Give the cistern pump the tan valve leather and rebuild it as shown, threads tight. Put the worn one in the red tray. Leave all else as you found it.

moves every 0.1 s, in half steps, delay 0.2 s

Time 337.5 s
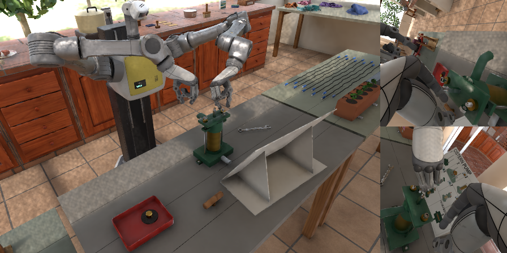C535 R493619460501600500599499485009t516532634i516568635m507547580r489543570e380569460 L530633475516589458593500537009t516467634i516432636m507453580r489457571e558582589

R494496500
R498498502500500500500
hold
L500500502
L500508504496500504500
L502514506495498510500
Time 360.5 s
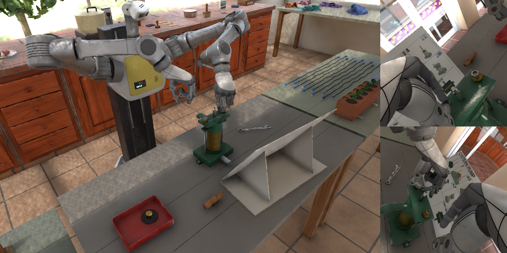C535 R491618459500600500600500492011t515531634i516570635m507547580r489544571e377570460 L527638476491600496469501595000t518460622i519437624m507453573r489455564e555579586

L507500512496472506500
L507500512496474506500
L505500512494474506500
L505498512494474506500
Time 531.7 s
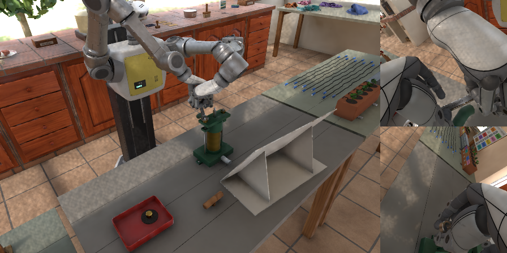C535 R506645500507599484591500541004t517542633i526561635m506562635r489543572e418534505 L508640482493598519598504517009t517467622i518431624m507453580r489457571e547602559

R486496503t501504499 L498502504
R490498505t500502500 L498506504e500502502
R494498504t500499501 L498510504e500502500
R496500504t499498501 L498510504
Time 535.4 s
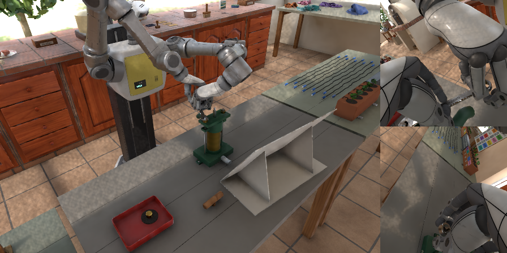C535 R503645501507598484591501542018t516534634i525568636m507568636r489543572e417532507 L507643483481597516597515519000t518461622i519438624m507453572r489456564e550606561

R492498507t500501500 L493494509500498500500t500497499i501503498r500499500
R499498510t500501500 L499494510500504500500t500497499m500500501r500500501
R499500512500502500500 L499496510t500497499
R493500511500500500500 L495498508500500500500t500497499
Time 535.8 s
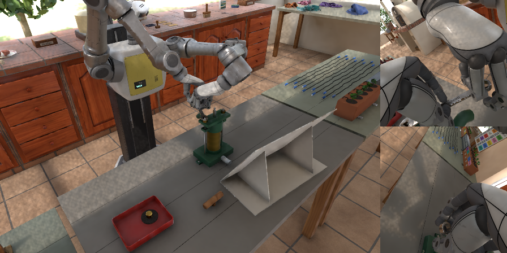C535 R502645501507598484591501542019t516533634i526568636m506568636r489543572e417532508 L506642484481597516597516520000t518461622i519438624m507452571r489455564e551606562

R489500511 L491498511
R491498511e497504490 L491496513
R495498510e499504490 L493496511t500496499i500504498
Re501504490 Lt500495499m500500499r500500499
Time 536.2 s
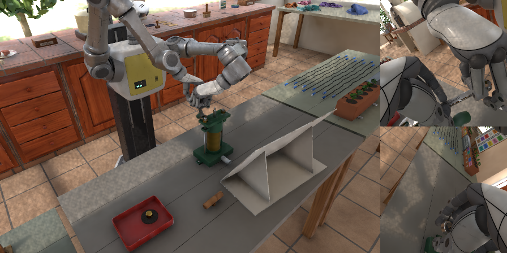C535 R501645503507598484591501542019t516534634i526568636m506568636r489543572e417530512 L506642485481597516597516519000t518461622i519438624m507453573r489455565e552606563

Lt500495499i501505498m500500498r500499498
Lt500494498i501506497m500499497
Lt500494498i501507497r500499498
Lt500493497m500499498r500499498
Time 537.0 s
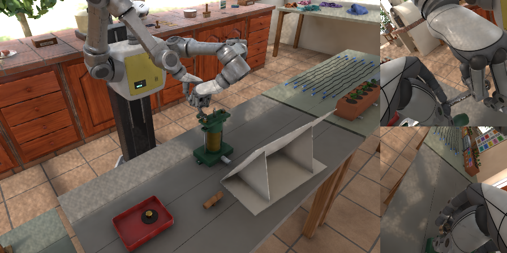C535 R501645504507598484591501542019t516534634i526568636m506568636r489543572e417530512 L505642486481597516597516519000t518460622i519438624m507452569r489453561e552606564

Lt500494498
Lt500494498
L496496502t500494498
R499500512 L495496508t500494498
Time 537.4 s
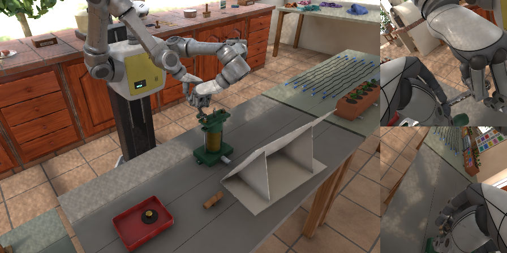C535 R501645504507598484591501542019t516534634i526568636m506568636r489543572e417530512 L505642486481597516597516519000t518460622i519438624m507452568r489454560e552606564

R500500520 L493494515498500498500t500494498i502508496
R496498522 L491496517t500494498e507496513
R491498519e502500504 L491496515498498500500t499494498e505494510
R485498507500498500500e491504483 L488498507500494500500t499494498
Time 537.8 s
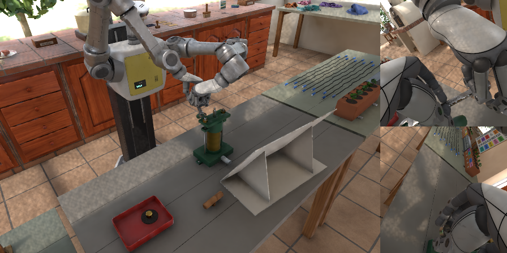C535 R502645506507598484591501542019t516534634i526568636m506568636r489543572e418530514 L505641488481597516597516519000t518460622i519438624m507452568r489454560e553606565

R478500498502496500500 L486498499500488500500t500494498
R473498492502494500500 L481496493500484500500t500493497
R467498490500492500500 L480498496500480500500t500493497
R465498489500490500500 L480498496500478500500t500494498
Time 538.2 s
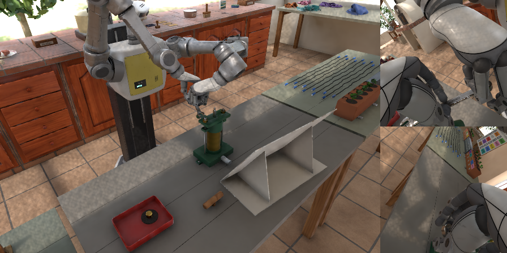C535 R498645508507599484590500543019t516534634i526568636m506568636r489543572e416529514 L503641489480597514596516524000t518460623i520438624m507452568r489454560e555604568

R463500487500490500500 L479496494500476500500t500494498
R463500483500490500500 L477498490500474502500t500494498
R460500479500490500500 L477498488498472500500t500494498
R460500479500488500500 L477498488498472500500t500494498e503480514
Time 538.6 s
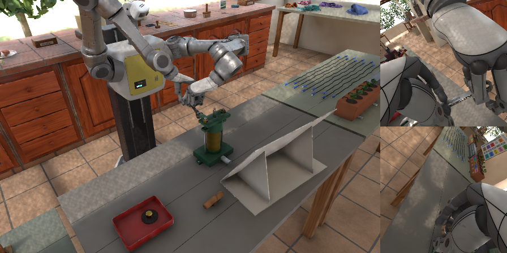C535 R492645505508598485587500549019t516534634i526568636m506568636r489543572e408530505 L498641487479597512591515539000t518460622i520438624m507452568r489454560e556603571

R460500477500488500500 L477498488498472500500t500494498
R460500473500486500500 L477498486500470500500t500494498
R461500469500486500500 L479498484500468500500t500494498
R463498465500480502500 L481498481498468500500t500494498
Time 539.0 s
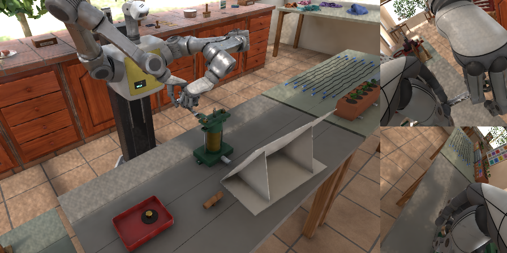C535 R484645500510598485582501557019t516534634i526568636m506568636r489543572e393538488 L494641484477597507581516557000t518460622i520438624m507452568r489454560e557599574

R467498464500474502500 L483498481498470500500t500494498
R469500464502470500500 L485498481498470500500t500494498e488460501
R471500466502470500500 L485498481498470500500t500494498
R475498466500470502500 L487496483498470500500t500494498
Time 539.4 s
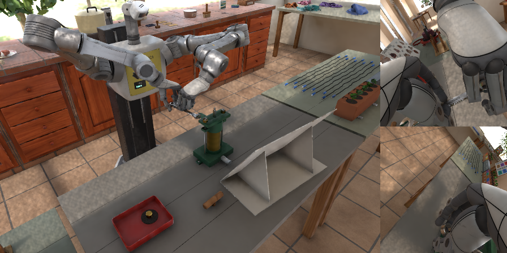C535 R476645492512598486573501569019t516534634i526568636m506568636r489543572e376558468 L490641479475597502566515573000t518460622i520438624m507452568r489454560e556593576

R479498467500472502500 L489498483500472500500t500494498
R484498469502472502500 L493498483500474500500t500494498
R488498469502474500500 L495498482498476498500t500494498
R492498469500476500500 L495498484498476498500t500494498
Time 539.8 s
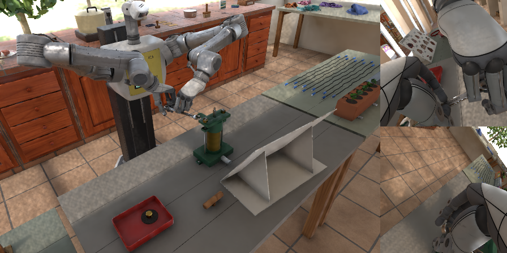C535 R471645485514598489557501582019t516534634i526568636m506568636r489543572e369570461 L487641475475597497550515585000t518460623i520438624m507452568r489454560e552583575

R492498473500480502500 L495498486498478500500t500494498e467454490
R494498476500482502500e515510493 L497498488500482500500t500494498
R496498480500484500500 L499498490500484500500t500494498
R499498490 Lt500494498
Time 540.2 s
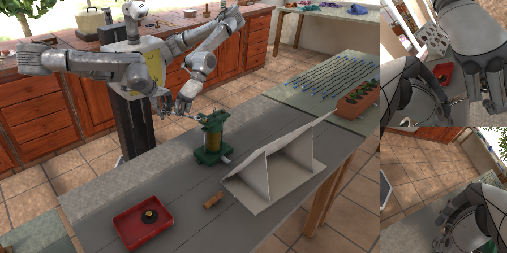C535 R469645478516598492543500590019t516534634i526568636m506568636r489543572e368575458 L486641471476597493535516592000t518460623i520438624m507452568r489454560e546573574

Lt500494498
L500496504498500498500t500494498
Lt500494498
Lt500494498
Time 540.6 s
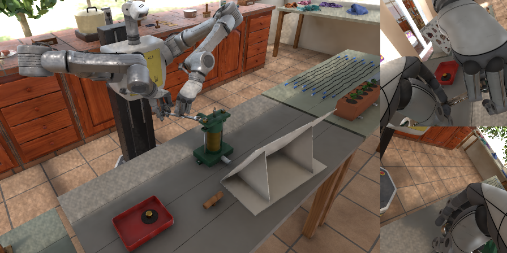C535 R468645476516598494538500593019t516534634i526568636m506568636r489543572e369576458 L486641469477597492530515594000t518460623i520438624m507452568r489454560e543569573

Lt500494498
Lt500494498
R502498502 L500500504t500494498
R504498502 Lt500494498
Lt500494498
Lt500494498
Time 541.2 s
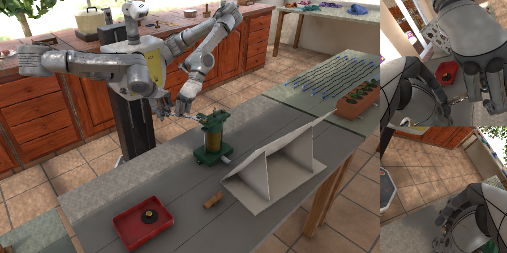C535 R469645476516598493538500593019t516534634i526568636m506568636r489543572e370576458 L486641469478597491530516594000t518460623i520438624m507452568r489454560e543569573

Lt500494498
Lt500494498
R502498500498498500500 L504498502502496500500t500494498
R504498496498494500500 L510498499506490502500t500494498
R508498495500492502500 L514498497506488502500t500494498
R512498497 L514498501t500494498
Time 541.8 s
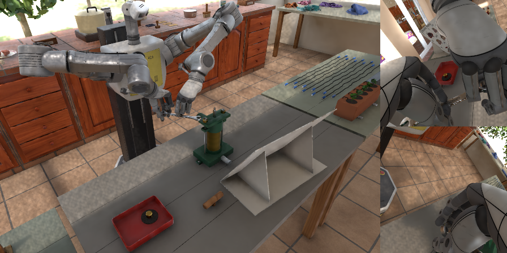C535 R469645475516598493537500593019t516534634i526568636m506568636r489543572e370576458 L487641469478597492530515594000t518460623i520438624m507452568r489454560e543569573

R510498501 L512500503t500494498
R506498504 L506502504t500494498
R504498504 L502502502500498500500t500494498
R504498504 L500500500500496500500t500494498
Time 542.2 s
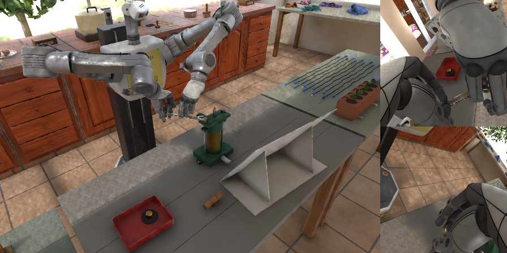C535 R471645474515599494534500594019t516534634i526568636m506568636r489543572e373577457 L490641468477597493524512596000t518460623i520438624m507452568r489454560e543569573

L502498502t500494498
R502498504 L505498508498504500500t500494498e502502500
R502498504 L507498510498508500500t500494498e504502502
R504498504 L504498506500502500500t500494498e500500498
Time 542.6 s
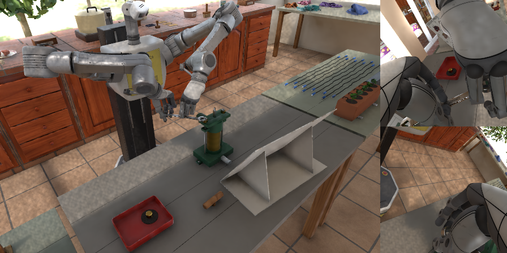C535 R472645474516599494534500594019t516534634i526568636m506568636r489543572e374577457 L490642468477597493523512597000t518461623i520438624m507452568r489454560e543569573

Lt500494498
L500498502500496500500t500494498
Lt500494498
Lt500493498
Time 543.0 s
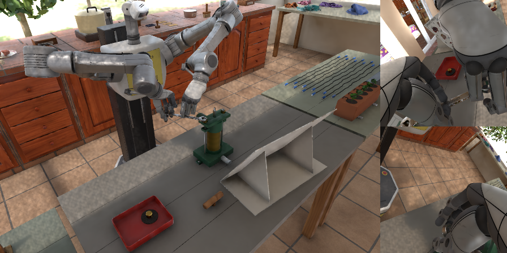C535 R472645474515599494534501594019t516534634i526568636m506568636r489543572e375577456 L491642469477597493525513596000t518461623i520438624m507452568r489454560e543568574

Lt500493498
Rt500503500i500496500m500496500 Lt500493498
R500498502t501505500i500494500m500495500 Lt500494498
Ri500494500m500495500 Lt500494497
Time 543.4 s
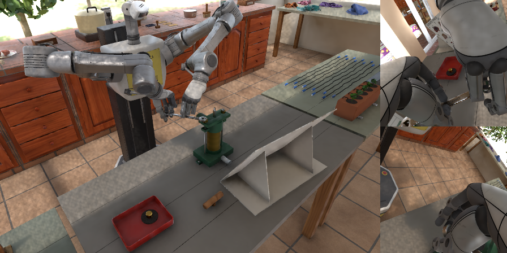C535 R472645474516599494534501594019t516534634i526568636m506568636r489543572e375577456 L491641469477597493524513596000t518460623i520438624m507452568r489454560e543568574

Rt500502500i500498500m500499500 Lt500493497
Rt500504499i499497499m500497499r500500499 Lt500493497
Rt500501500i500499500m500498500r500500499 Lt500493498
Rt500501499i500498499m500499499 Lt500493498
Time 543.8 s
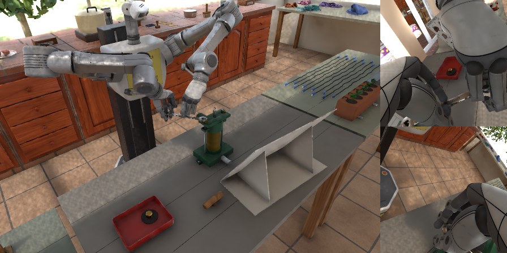C535 R472645474516599494534501594008t516538634i526562636m506563636r489543572e375577456 L491642469477597493524513596000t518461623i520438624m507452568r489454560e543568574

Rt500506498i499496499m500497499r500500499 Lt500493498
Rt501512496i499494498m500495497r500500497 Lt500493497
Rt501512496i499494498m500494497r500500497
Rt500509497m500496498r500500497
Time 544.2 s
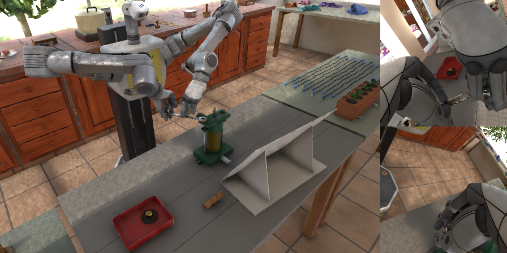C535 R472645474516599494534501594002t517541633i525559634m506560634r489543570e375577456 L491641469477597493524513596000t518461623i520439624m507452568r489454560e543568574

Rt500503500i500499500m500500501r500500497 Lt500496499i500503498
Rt499499501i500501501m500503502r500500497 Lt500499500i500499500
Rt499502500i499499500m500502501r500501497 Lt500500501
Rt499501500i499500500r500501497 Lt500501500i500498500
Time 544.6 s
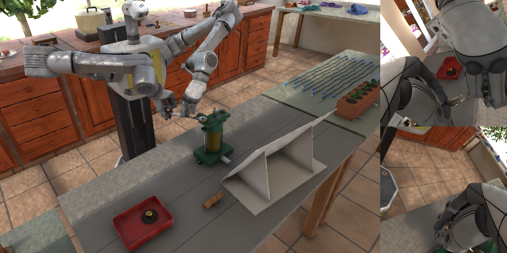C535 R472645474516599494534500594000t518545633i525557634m506556633r489544566e375577456 L491641469477597493524513596000t518462623i520439624m507452568r489454560e543568574

Rt499495502i500504501m500503502r500499506
Ri501504501r500499506 L498500502t500501499i500498500
Rt499496501r500499506 Lt499505499i499495500m500500501r500500501
Rr500501503 Lt499506499i499494500m500501506r500502505
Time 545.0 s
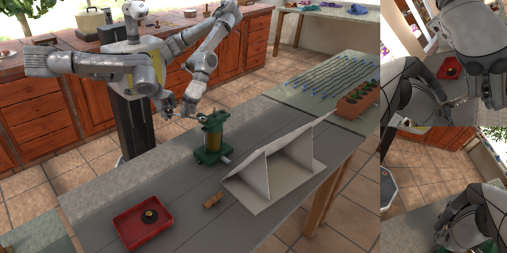C535 R472645474516599494534500594001t517542634i525559635m506559635r489543567e375577456 L491641469477597493524513596003t517463623i520437624m507452568r489454560e543568574

Lt500504500r500503507
Rr500500501 Lt500501500i499498500m500500506r500503507
Lm499500506r500501506
Lm499500506
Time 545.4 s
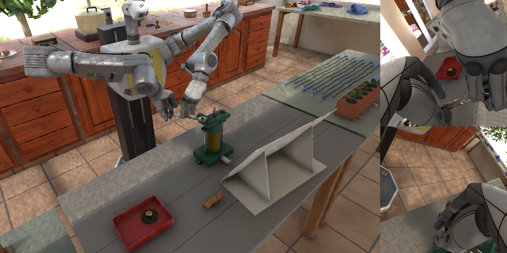C535 R472645474516599494534501594006t517539635i526561636m506561636r489544571e375577456 L491641468477597493524513596010t517468622i519431624m507453573r489456566e543568574

L498498502502502498500m500500502
L498498502504502498500m500500502r500500501
R500498498 L496498502506502498500
R501498492 L496496502508502497500m500500502
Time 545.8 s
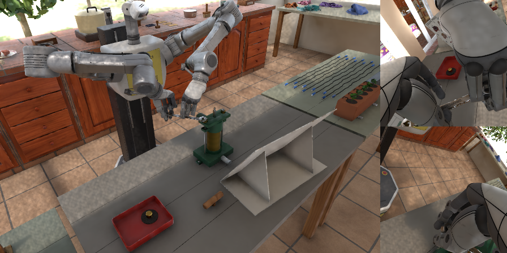C535 R472645474516599494534501594006t517540635i526561636m506561636r489543571e375577456 L491641468478597494525512596010t517468622i518431624m507453578r489457571e543568574

R504498496 L498494502508502497500
R509498511 L502492502508502495500
R509498513 L504492502506502498500
R506496500 L506494504
